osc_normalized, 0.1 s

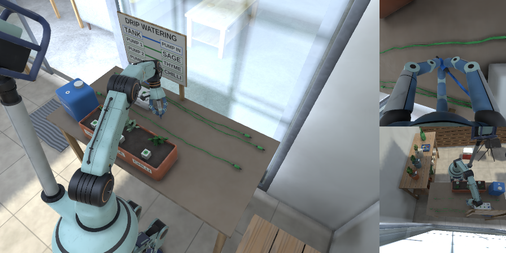R 509 147 832, -29 -33 -90, 60 67 -44, 10, tips 0 -14 146, 12 4 144, -12 4 145. Base. Camera -181 -505 1855, 53 35 -77, 55 -83 0

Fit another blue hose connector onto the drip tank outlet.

[-0.009, 0.084, 0.109, -0.019, -0.023, -0.014, 1.00, 0.000, 0.000, 0.000, 0.000, 0.000, 0.000, 0.000, 0.000, 0.000, 0.000, 0.000, 0.000]
